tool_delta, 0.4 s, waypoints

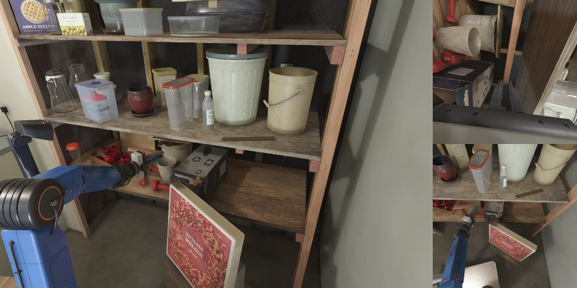R -304 655 1119, 55 8 83, 5 -100 6, 12. Camera 1567, -1 47 88, 100 1 0

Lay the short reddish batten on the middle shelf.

R493578417499487501488
